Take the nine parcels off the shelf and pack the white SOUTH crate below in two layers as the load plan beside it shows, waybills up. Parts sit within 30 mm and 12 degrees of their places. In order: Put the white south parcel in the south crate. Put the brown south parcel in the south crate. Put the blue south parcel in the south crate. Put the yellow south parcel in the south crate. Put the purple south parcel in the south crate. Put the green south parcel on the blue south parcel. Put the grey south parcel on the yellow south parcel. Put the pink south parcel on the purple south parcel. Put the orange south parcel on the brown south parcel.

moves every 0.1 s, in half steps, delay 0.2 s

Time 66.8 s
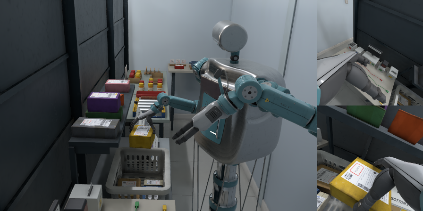C520 R482694638495595469401499512096t515481618i521615618m504615620e578661669 L528601467459563567563466570096t515512623i521394624m504394625e630592451

R468532481500490502500
R480518490500494502500
R492506498
hold
hold
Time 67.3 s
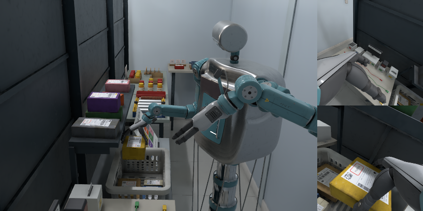C520 R475702633496595470400497503096t515481618i521615618m504615620e571663667 L528601467459563567563466570096t515512623i521394624m504394625e630592451

hold
R500520502
R502546502
R502572504
R498586506
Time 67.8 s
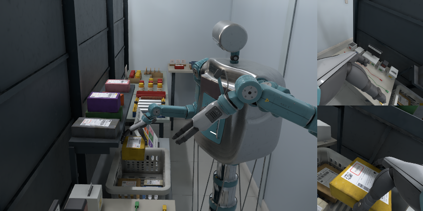C520 R475706633496595469400497503096t515481618i521615618m504615620e572663666 L528601467459563567563466570096t515512623i521394624m504394625e631592451

R496590506
R498586504t500512504i499490504m501494502
R500578502
R500570500
R498564498
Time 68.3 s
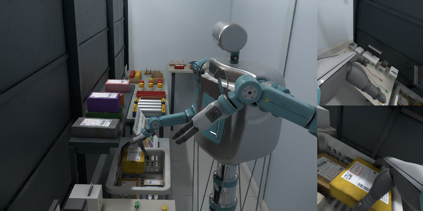C520 R475729634496595469400497503096t515481618i521615618m504614620e569664663 L528601467459563567563466570096t515512623i521394624m504394625e631592451

R498562498
R500552498
R500540500
R500532500
R500526500t500510504i499493503m500496501
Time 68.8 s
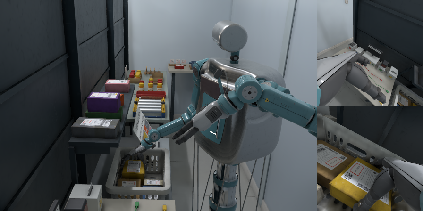C520 R474744634496595469400497503096t515480618i521615619m504614620e563665661 L528601467459563567563466570096t515512623i521394624m504394625e631592451

R500514500t500503501i500498501m500499500
Rt500499500i500501500m500501500
Ri500501499m500501499
Rt501498499i500501499m500501499
Rt501498498i500501498m500502498
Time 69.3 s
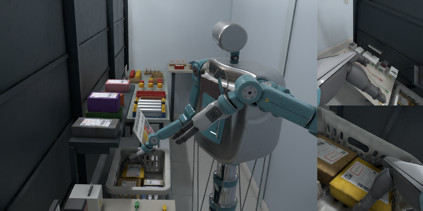C520 R474748633496595469400497503096t516478618i521618617m504617619e560665660 L528601467459562567563466570096t515512623i521394624m504394625e631592451

Rt502497498i500501498m500502498
Rt498498498i500501498
Rt497498498i500502498m500502498
R502500498508500504500t498498498i500502499m500503498
R506500496516500508500t500497499
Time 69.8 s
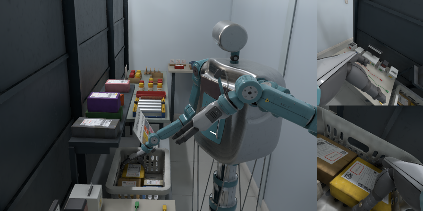C520 R474748634495595470400496503096t515475615i522620614m504620617e560665660 L528601467459563567563466570096t515512623i521394624m504394625e631592451

R508492496514500520500t501498499
R508482498507498532500t501501501i500499501m500498502
R508476500503496538500t500502501i499500500m501500500
R506476498501496538500t500506503i499497501m500498500
R504480498501498532500t500503502i500496503m500496503
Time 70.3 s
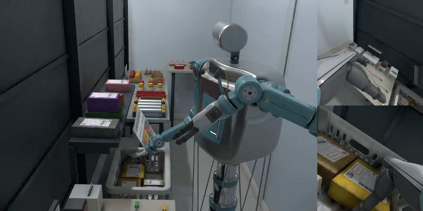C520 R475745633476595478403476501096t515474615i521621614m504620617e569667656 L528601467459562567563466570096t515512623i521394624m504394625e631592451

R498486500501498524500t500502502i500497503
R490494500i500498503
R480498502500500504500t500501500i500499500m500499500
R478500501t500508503i500496501m500498500
R480500498t500512504i500494501m500497500
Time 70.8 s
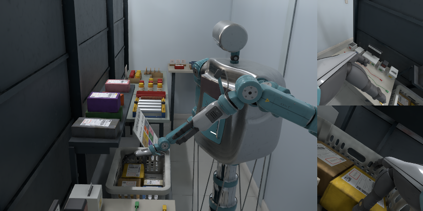C520 R473742633460589478409459499096t516475616i521617618m504616619e570666658 L528601467459562567563466570096t515512623i521394624m504394625e631592451

R488500500t500509503i500496501m500498500
Rt499508503i500497502m500498501
R496498502
Rt497507503
R498496500t499495498i500507497m500505498
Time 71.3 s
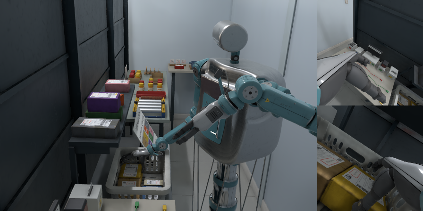C520 R471742633460589478409459500096t518480618i521611620m504613620e568666657 L528601467459562567563466570096t515512623i521394624m504394625e631592451

R504480500t496494497
R510464500500500500500t498494496
R512456500498500492500t497498498
R510454500494500482500t499500500
R506454500491500472500t500502501
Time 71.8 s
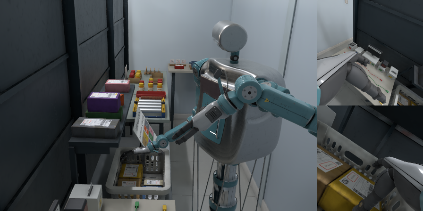C520 R473735633462590478408461500096t515474615i521618617m504618618e574666658 L528601467459562567563466570096t515512623i521394624m504394625e630592451

R504454502491502466500
R506454502491502466500
R506454502493502468500t500501501i500497502m500498502
R506446502495500474500t500503502i500499501m501500500
R510438498496498482500t500507503i500495502m500498500
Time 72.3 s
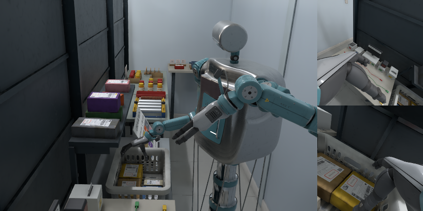C520 R475723633488595471401488503096t515476616i521617617m504618618e575665660 L528601467459562567563466570096t515512623i521394624m504394625e631592451

R520426494498486492500t500503501i500498501m500498501e505488530
R530416489502474500500t500503501i500496502m500498501
R536418485502466504500t500507502i500494502m500497501
R538424483502462504500t500497499i500501500m500499501
R536426481502460502500t500498500i500501500m500501500
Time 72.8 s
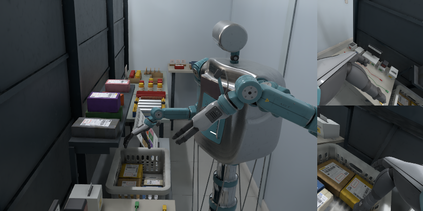C520 R482703631498595470401494488096t515483619i521611620m504615620e576661669 L528601467459562567563466570096t515512623i521394624m504394625e631592451

R534426479502462502500t500502501i500498501m500499500
R528422479500462502500t500498499i500501499m500500501
R522416479502462502500t500497499m500500501
R511410478502462504500
R501406476504462504500
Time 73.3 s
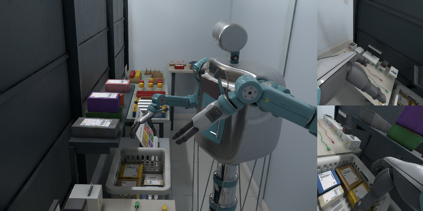C520 R490682626506596473412492454096t515481619i521613619m504615621e570652685 L528601467459562567563466570096t515512623i521394624m504394625e631592451

R487402476504462504500
R475398477506464504500e394458521
R465400475506466506500e386450511
R459402475506466506500e384438505
R453402479508468506500e388432497
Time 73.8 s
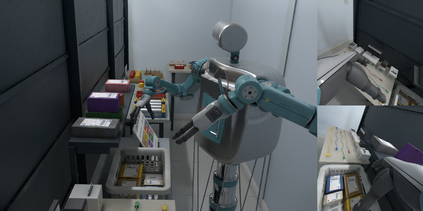C520 R485654619509598482435492424096t515479618i521614619m504615621e545640692 L528601467459563567563466570096t515512623i521394624m504394625e631592451

R446404483508468506500e394434483
R438408487508470506500e399444464
R430414492506470508500
R420422498506468510500
R412432504508466510500
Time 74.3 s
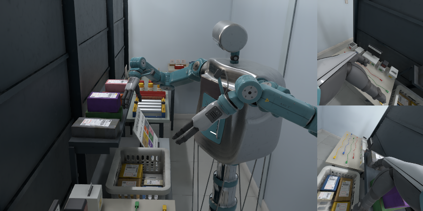C520 R469630616508599492460496408096t515479618i521614619m504615621e517624686 L528601467459563567563466570096t515512623i521394624m504394625e630592451

R404448512506466510500
R400462516506468508500
R408478518504472508500
R422490514502476508500
R440498509502482506500
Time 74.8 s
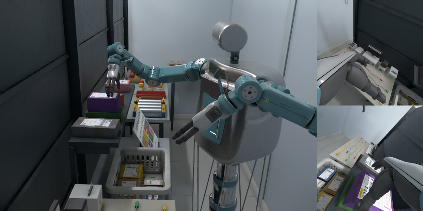C520 R447620620503600499486499401096t515479618i521614619m504615621e499611667 L528601467459563567563466570096t515512623i521394624m504394625e630592451

R458500505502490506500
R478502503502496504500
hold
hold
hold
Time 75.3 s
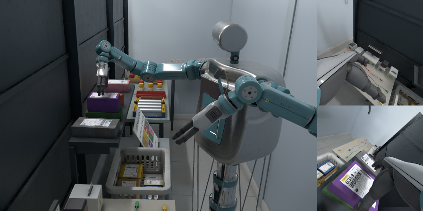C520 R438620621501600500496500400096t515479618i521614619m504615621e495605660 L528601467459563567563466570096t515512623i521394624m504394625e630592451

R500512500t500502501i500500501
R498524500t500505502i500499500m500498500
R498532500t500502501i500499500m500498501
R498534498t500502501i500499501m500499501
R500532498t500505502i500497502m500499501
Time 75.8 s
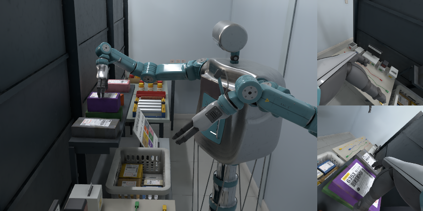C520 R438624621500600500496500400096t515482620i521613619m504613621e496607661 L528601467459562567563466570096t515512623i521394624m504394625e630592451

R500522500t500502501i500498502m500497502
R500512500i500499500m500499500
Rt500506502i500496501m500497501
Rt500499499i500499500m500499500
Rt500503501i500497502m500498501
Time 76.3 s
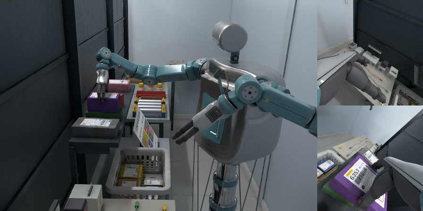C520 R438629621500600500496500400096t515487622i521609621m504610623e496610662 L528601467459563567563466570096t515512623i521394624m504394625e630592451

Rt500506501i500495502m500497500
Rt500511503i500492503m500496501
hold
Rt501509502i500493502m500498501
Rt501509502m500498501
Rt501509502i500493502m500497501
hold
Rt500511503i500492503m500497501
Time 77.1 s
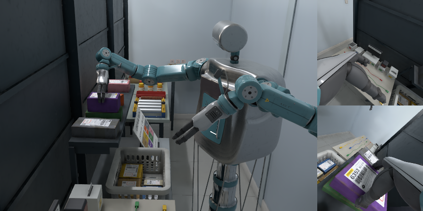C520 R438629621500600500496500400096t515489623i521607623m504605625e496610662 L528601467459562567563466570096t515512623i521394624m504394625e630592451

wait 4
R500498500
R500494500
R500490500
R500484500
R500482500
R500484500
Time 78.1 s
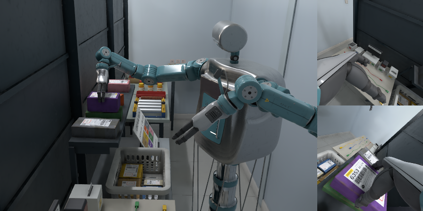C520 R438627621500600500496500400096t515489623i521607623m504606625e496609661 L528601467459563567563466570096t515512623i521394624m504394625e630592451

R500490500
hold
hold
hold
R516484502500504500500t501515503i499489503m500496501
R536474507500510500500m500495501
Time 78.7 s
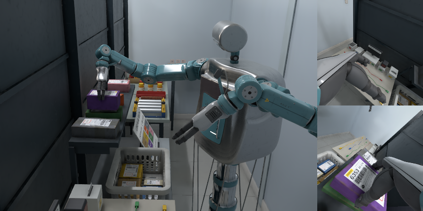C520 R438625621500600500496500400096t515489623i521607623m504606625e496608661 L528601467459563567563466570096t515512623i521394624m504394625e630592451

R564472516500518500500i499488504e536518569
R589474522500524500500t501516503e554516595
R605482526500528498500i499488503e566512602
R609490525498528498500m500497500
R603498524498528496500e578498588
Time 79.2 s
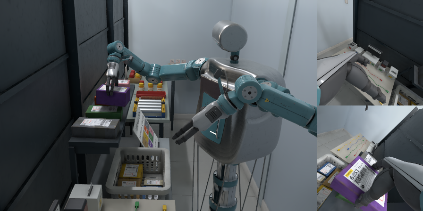C520 R455619625500600501478501402096t515489623i521607624m504605625e506612679 L528601467459563567563466570096t515512623i521394624m504394625e631592451

R595502526500526496500e582484582
R583508524500524496500e578482568
R569514520500520496500e561512541
R556518519498518496500e544546515
R553528523498520496500
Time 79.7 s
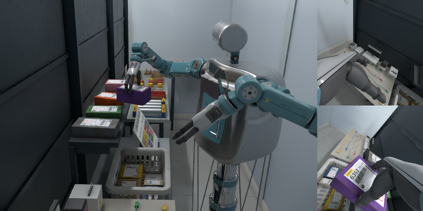C520 R480621632502600500455501411096t515490623i520606623m504605625e526611698 L528601467459562567563466570096t515512623i521394624m504394625e631592451

R555548533498526494500
R555570541498532492500
R541588543498534490500e590594484
R525598539500532492500e596576482
R511604532500532494500
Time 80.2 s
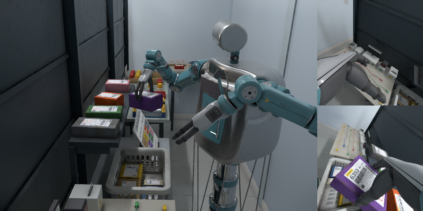C520 R493636640507600496436501423096t515490623i520606623m504605625e543635695 L528601467459562567563466570096t515512623i521394624m504394625e631592451

R505606522500534494500
R498606512502536496500
R494604502504536500500
R494600492504538504500
R498594484504538504500t499515503i500489503m501496501
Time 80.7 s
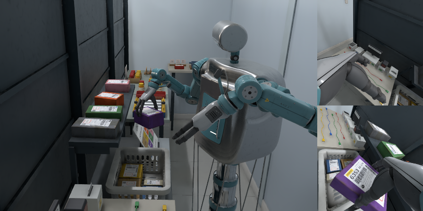C520 R493667645509599494413505451096t515490623i520606623m504605625e566650687 L528601467459563567563466570096t515512623i521394624m504394625e631592451

R505588476504536504500
R509582468506536506500e558540427
R515578462506538506500
R519570460506536506500
R521558461504532504500e547512445
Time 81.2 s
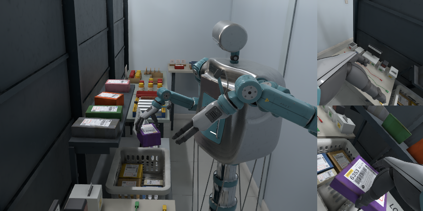C520 R496690637504600496401503483096t514489623i521606624m505605625e582660669 L528601467459563567563466570096t515512623i521394624m504394625e630592451

R519548468504526504500t501516503e531500473
R513536478504520504500e520498488
R510522486502514502500e514500490
R506510494
R502502498
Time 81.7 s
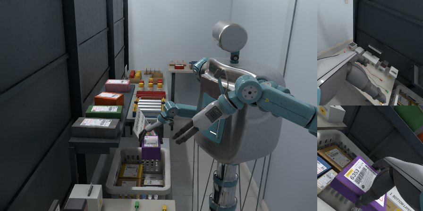C520 R499700631501600499400501502096t514490623i521606624m505605625e590661660 L528601467459563567563466570096t515512623i521394624m504394625e631592451

hold
hold
R500516498t502515503m499496500e498496514
R500538498e497494522
R504562500500502500500e498494520
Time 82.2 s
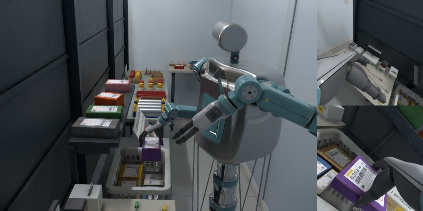C520 R500702631501600499400501503096t515490623i521606624m505605625e590661661 L528601467459562567563466570096t515512623i521394624m504394625e631592451

R506576500e496494520
R506582502e496496510
R506580502e498502496
R504572500
R502564500
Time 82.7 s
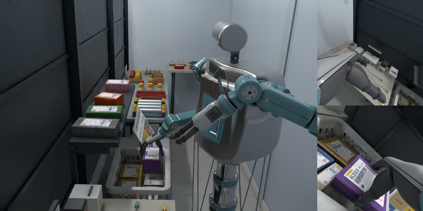C520 R501722631501600499400501504096t516489623i521606623m504605625e589660664 L528601467459563567563466570096t515512623i521394624m504394625e631592451

R500558500e486506494
R498554500e478504505
R498544500t499516503m501496501e482506502
R498534500e490506494
R500526500e494504490
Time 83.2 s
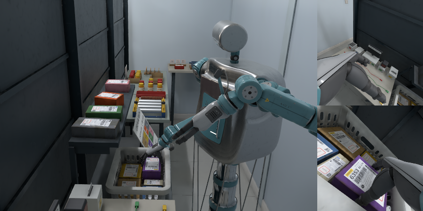C520 R501738631501600499400501504096t515489623i521606623m504605625e585662662 L528601467459563567563466570096t515512623i521394624m504394625e631592451

R500520500e496504492
R502512500e498502496
hold
hold
hold
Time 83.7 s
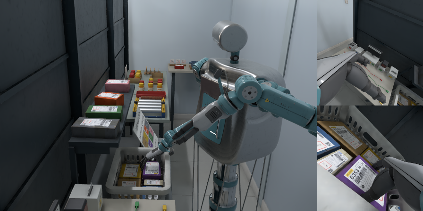C520 R501742631500600499400501504096t515490623i521606624m505605625e584663661 L528601467459562567563466570096t515512623i521394624m504394625e631592451

Rt501513503i499490503m500497500
Rt501508502i499493502m500499500
Rt501505502i499495502
Rt500503501i500496502m500501500
Rt500503500i500497501
Rt500502500i500496501m500502499
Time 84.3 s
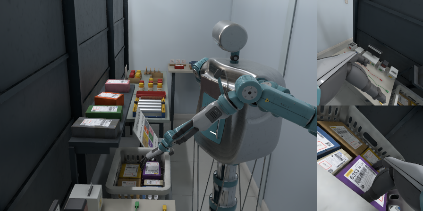C520 R501742631501600499400501504096t515487623i521608623m505606625e584663661 L528601467459563567563466570096t515512623i521394624m504394625e631592451

R500500500t500505501i500495501m499495500
R500502500t500504502m499494501
Rt500502501i501503499m500500501
Ri501504498m500498500
Rt500502501i500506499m500499500
